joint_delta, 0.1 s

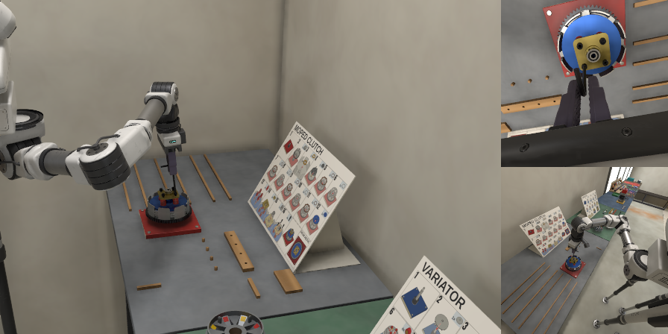R joints 63 101 -73 123 -75 96 -118, 636 9 182, 8 1 -100, -2 100 1, 12. Torso joints 645. Base. Camera 347 -1602 903, 28 87 -40, 95 -30 3

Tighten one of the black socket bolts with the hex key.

R500484472510472484503497 B500500500
